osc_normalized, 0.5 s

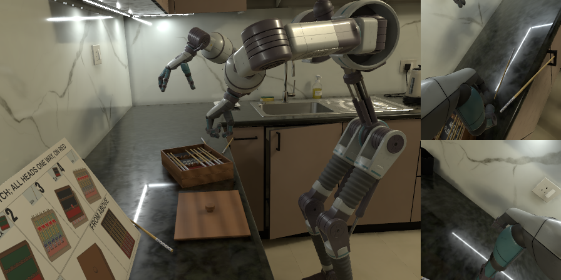R 676 -332 1066, 0 0 -100, 100 0 0, 119, tips 21 -14 152, 30 130 154, 6 130 154. L 537 -29 882, -1 21 -98, -82 55 13, 3, tips 24 -41 133, 27 -75 135, 9 -54 92. Base. Camera 814 1361 1284, -16 -95 -28, -98 18 -4

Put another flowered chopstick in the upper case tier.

[0.000, 0.000, 0.000, 0.000, 0.000, 0.000, -1.00, 0.000, 0.000, 0.000, 0.000, 0.000, 0.000, 0.000, 0.000, 0.000, -0.110, -0.047, -0.094, -0.273, -0.036, 0.218, 0.95, 0.000, 0.000, 0.000, 0.000, 0.000, 0.000, 0.000, 0.000, 0.000, 0.000, 0.000, 0.000]
